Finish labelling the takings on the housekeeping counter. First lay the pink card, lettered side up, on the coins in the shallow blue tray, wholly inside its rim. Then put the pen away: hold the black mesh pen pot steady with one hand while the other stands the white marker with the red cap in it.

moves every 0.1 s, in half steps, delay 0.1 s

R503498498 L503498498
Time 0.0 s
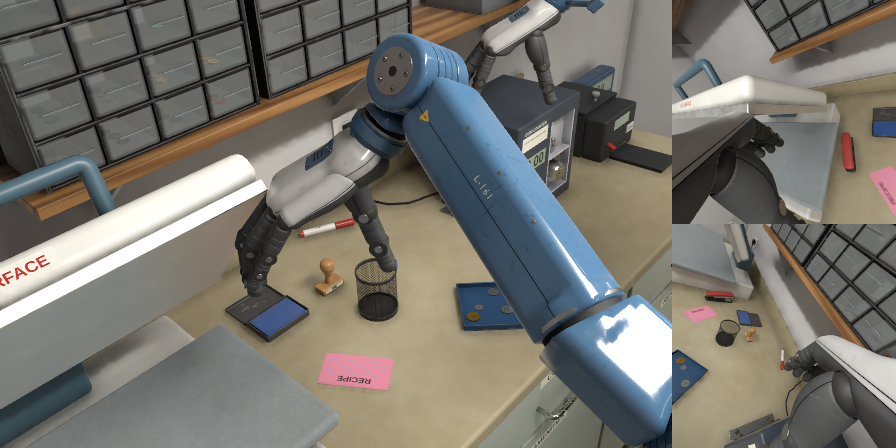C532 R578632558500600500400500503137t521485675i530648677m506649678r482650673l460647646e695504573 L485622417500600500600500497136t521515675i530351677m506351678r482350673l460353646e567609326

Re498516517
Re509536533
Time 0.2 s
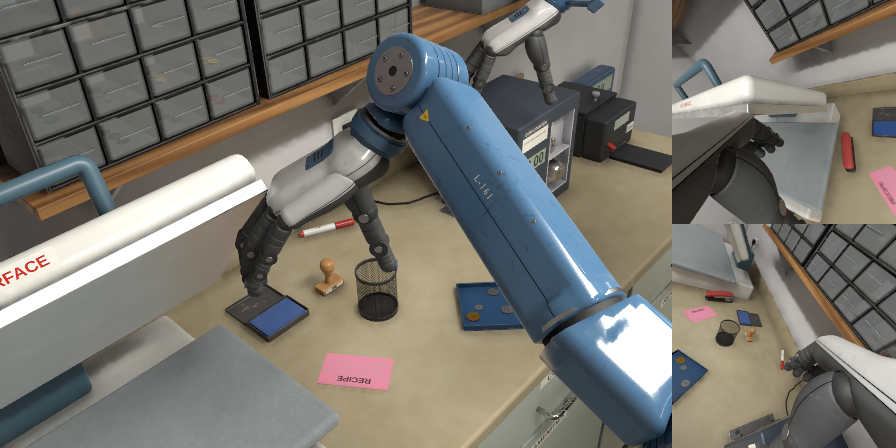C532 R578633558500600500400500503137t521485675i530648677m506649678r482650673l460647646e696505574 L486622417500600500600500497136t521515675i530351677m506351678r482350673l460353646e567609326

Re517548542
Re518554544
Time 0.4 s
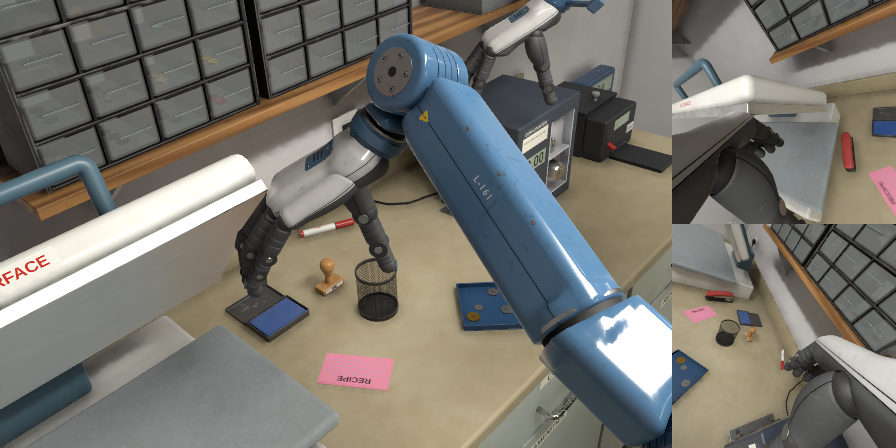C532 R578633558500600500400500503137t521485675i530648677m506649678r482650673l460647646e698510578 L485622417500600500600500497136t521515675i530351677m506351678r482350673l460353646e567609326

R503496498e515556544
Re514556542
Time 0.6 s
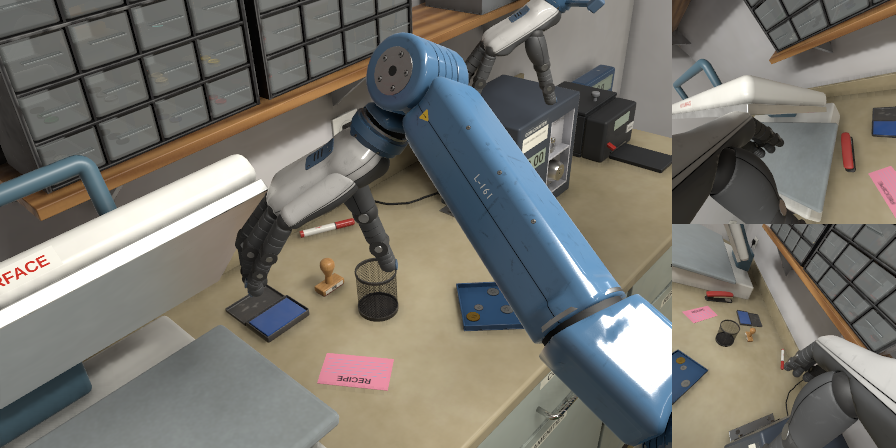C532 R578633558500600500400500503137t521484675i530648677m506649678r482650673l460647646e701516582 L486622417500600500600500497136t521515675i530351677m506351678r482350673l460353646e567609326

Re511556539
Re509558538
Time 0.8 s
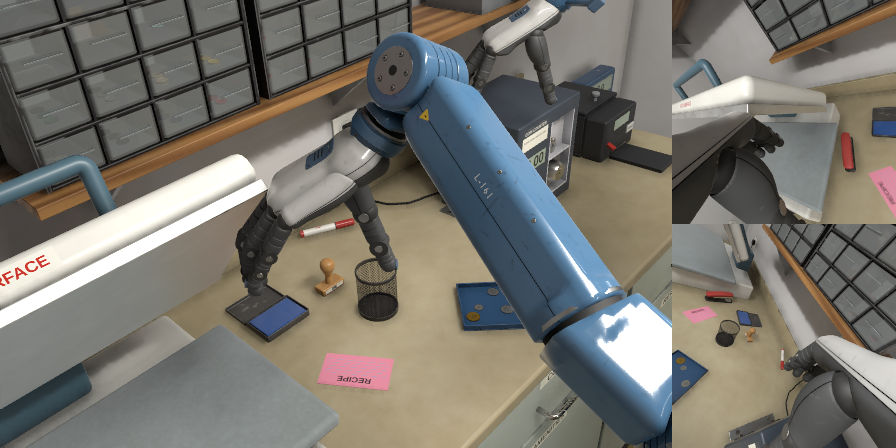C532 R578633558500600500400500503137t521484675i530648677m506649678r482650673l460647646e704521585 L486622417500600500600500497136t521515675i530351677m506351678r482350673l460353646e567609326

Re507560537
R502496499e506560535
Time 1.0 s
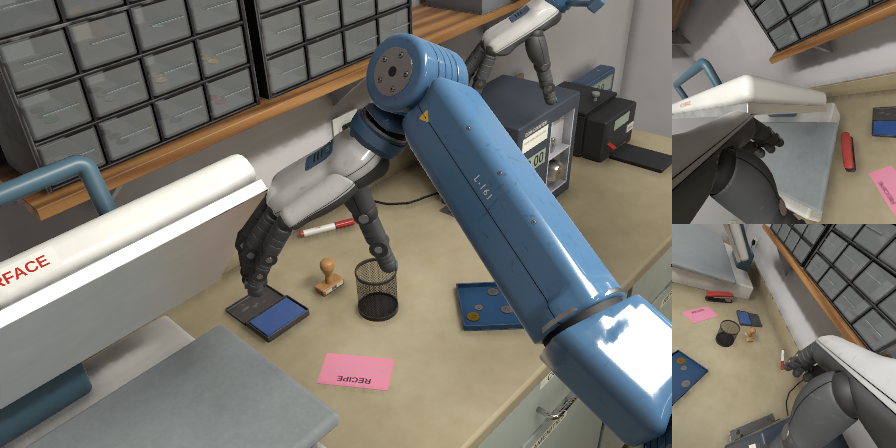C532 R578632557500600500400500503137t521484675i530648677m506649678r482650673l460647646e706527589 L485622417500600500600500497136t521515675i530351677m506351678r482350673l460353646e567609326

Re504560532
Re503558530
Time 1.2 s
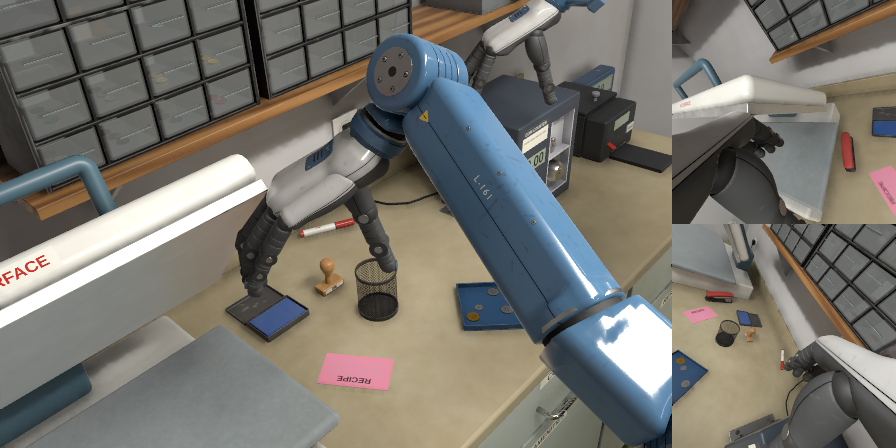C532 R577632558500600500400500503137t521484675i530648677m506649678r482650673l460647646e707533592 L486622417500600500600500497136t521515675i530351677m506351678r482350673l460353646e567610326

Re500558530
Re499558528
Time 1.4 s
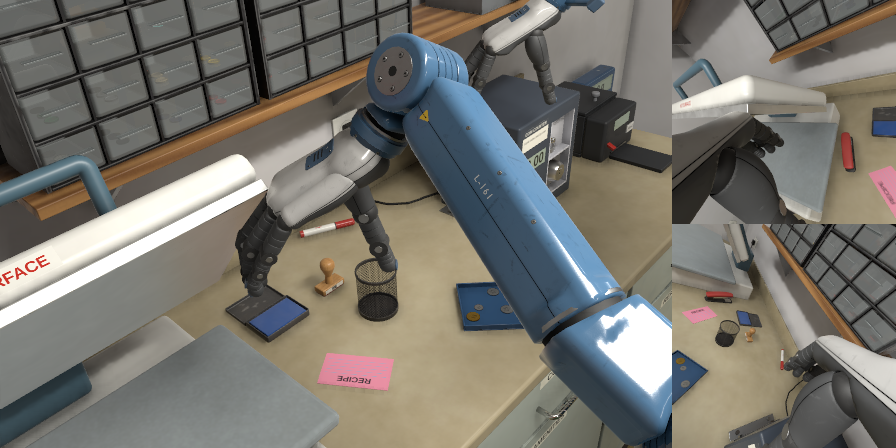C532 R578632558500600500400500503137t521484675i530648677m506649678r482650673l460647646e708538594 L486622417500600500600500497136t521515675i530351677m506351678r482350673l460353646e567609326

Re497556527
Re493558525
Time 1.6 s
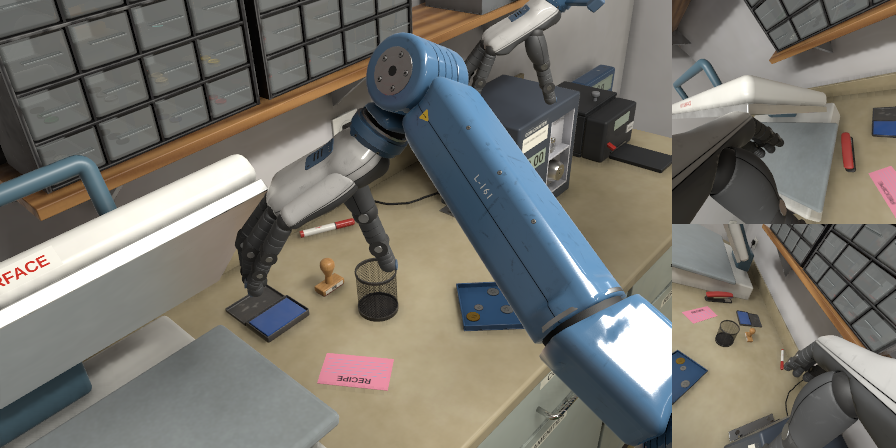C532 R578633558500600500400500503137t521484675i530648677m506649678r482650673l460647646e709544596 L486622417500600500600500497136t521515675i530351677m506351678r482350673l460353646e567609326

Re494554522
Re493552520
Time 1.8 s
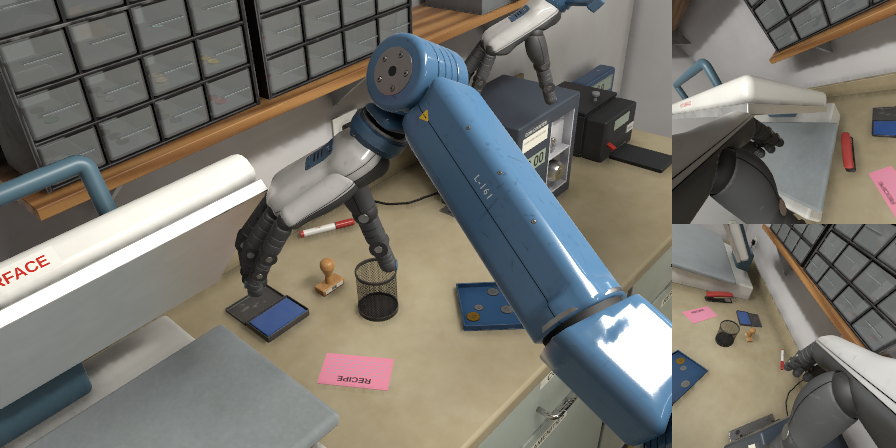C532 R578632558500600500400500503137t521484675i530648677m506649678r482650673l460647646e710549598 L486622417500600500600500497136t521515675i530351677m506351678r482350673l460353646e567610326

Re492550519
Re492550519
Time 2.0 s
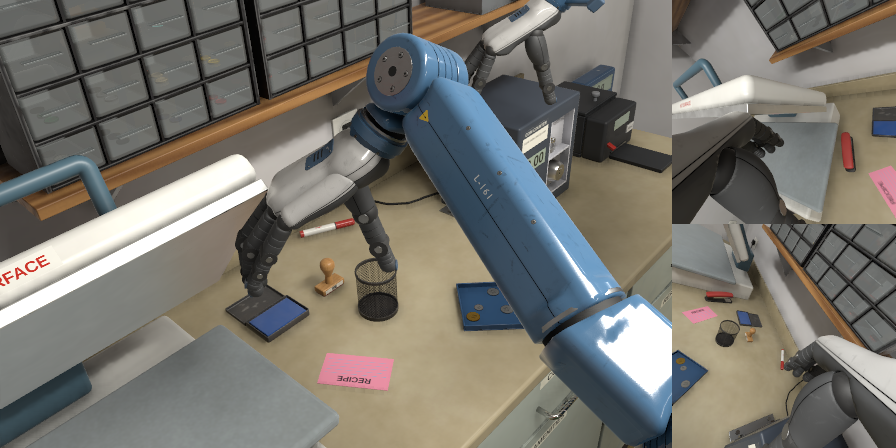C532 R578632558500600500400500503137t521484675i530648677m506649678r482650673l460647646e710554600 L486622417500600500600500497136t521515675i530351677m506351678r482350673l460353646e567609326

Re490548517
Re489546516
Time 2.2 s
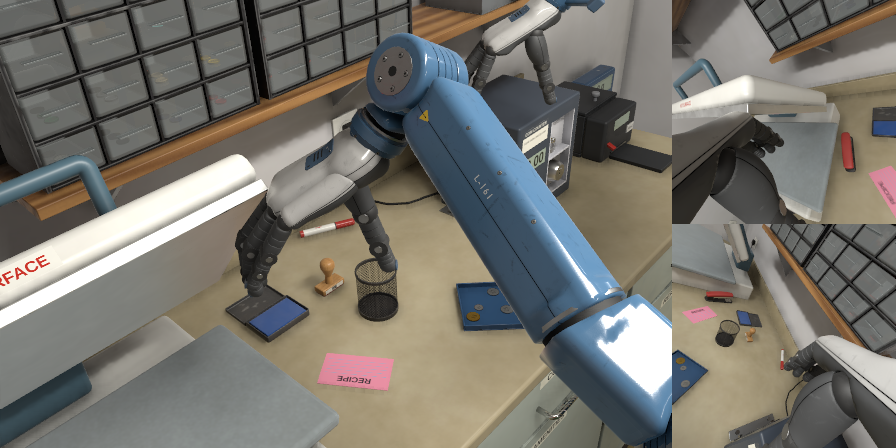C532 R577632558500600500400500503137t521484675i530648677m506649678r482650673l460647646e710558601 L486622417500600500600500497136t521515675i530351677m506351678r482350673l460353646e567609326

Re488546514
Re490542513
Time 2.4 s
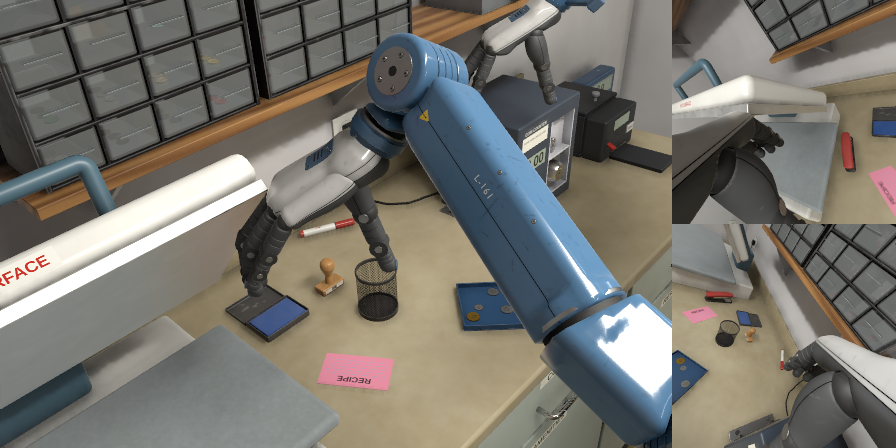C532 R578633558500600500400500503137t521484675i530648677m506649678r482650673l460647646e710563602 L486622417500600500600500497136t521515675i530351677m506351678r482350673l460353646e567609326

Re488540511
Re488538511
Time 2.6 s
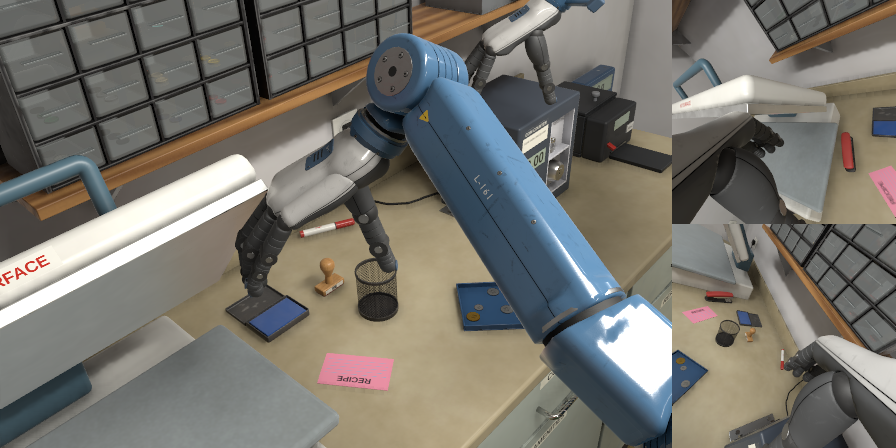C532 R578633558500600500400500503137t521484675i530648677m506649678r482650673l460647646e710566603 L486622417500600500600500497136t521515675i530351677m506351678r482350673l460353646e567610326

Re488540511
Re487536510
